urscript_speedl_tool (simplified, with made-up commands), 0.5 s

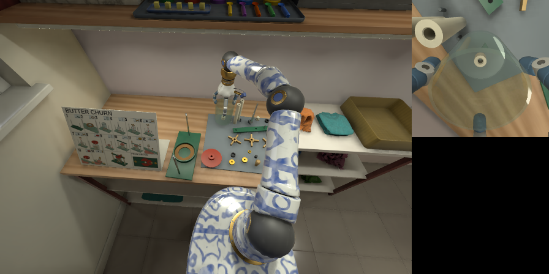R 102 591 632, 0 100 0, -90 0 -43, 97, tips 0 -58 147, 50 28 147, -48 26 147. Base. Camera 737, 0 81 58, 100 0 0

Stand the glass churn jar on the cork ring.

speedl(in_tool([0.068, 0.153, -0.015, 0.00, 0.01, -0.27]), a=5)
rq_move(108)
set_thumb([0.000, 0.000, 0.000])
set_index([0.002, 0.000, 0.002])
set_middle([0.000, 0.002, 0.000])
set_base([0.000, 0.000, 0.000])
